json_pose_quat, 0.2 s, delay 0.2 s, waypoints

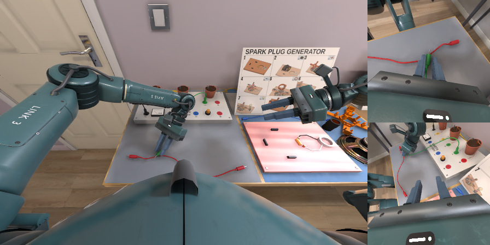R 404 -277 158, 22 80 -56, 97 -26 1, 36. L 337 91 17, -60 45 -66, 60 80 0, 16. Base. Head 0 49. Camera 107 0 441, 66 0 -75, 0 -100 0
{"right": {"position": [0.404, -0.277, 0.158], "rotation": [0.283, -0.698, -0.540, -0.375], "gripper": 0.036}, "left": {"position": [0.337, 0.091, 0.017], "rotation": [0.388, -0.291, -0.865, -0.130], "gripper": 0.016}, "base": [0.000, 0.000, 0.000], "head": [0.001, 0.850]}

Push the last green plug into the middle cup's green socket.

{"right": {"position": [0.404, -0.277, 0.157]}, "left": {"rotation": [0.385, -0.289, -0.867, -0.128], "gripper": 0.000}}
